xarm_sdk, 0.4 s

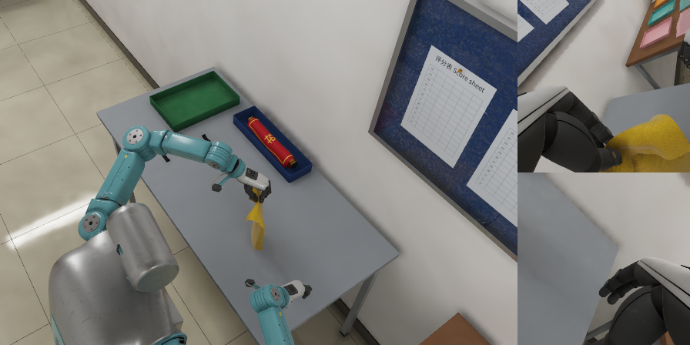R 525 -188 892, 10 0 -99, 99 0 10, 69, tips 15 5 124, 21 89 126, 4 89 126. L 588 99 1057, 15 -10 -98, -73 66 -18, 0, tips 14 -33 125, 19 -48 125, 3 -46 125. Base. Camera 3 -642 2324, 39 51 -77, 83 -56 5
right.set_servo_cartesian([524.7, -187.8, 891.7, 174.0, 0.1, 90.0])
right.set_gripper_position(611)
right.move_thumb(14.7, 4.6, 124.4)
right.move_index(21.3, 88.6, 125.8)
right.move_middle(4.4, 88.7, 125.6)
left.set_servo_cartesian([587.9, 98.7, 1057.3, -169.8, 1.5, -132.1])
left.set_gripper_position(0)
left.move_thumb(14.4, -32.7, 124.8)
left.move_index(18.9, -48.4, 124.8)
left.move_middle(2.6, -46.4, 125.0)
base.move(0.0, 0.0, 0.0)

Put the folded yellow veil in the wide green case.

right.set_servo_cartesian([525.0, -188.0, 892.1, 174.0, 0.1, 90.0])
right.set_gripper_position(614)
right.move_thumb(14.8, 4.5, 124.4)
right.move_index(21.3, 88.8, 125.8)
right.move_middle(4.4, 88.9, 125.6)
left.set_servo_cartesian([645.8, 167.5, 1072.0, -167.0, 1.7, -115.0])
left.move_thumb(16.9, -55.4, 116.9)
left.move_index(19.1, -35.8, 119.1)
left.move_middle(4.9, -40.3, 121.5)
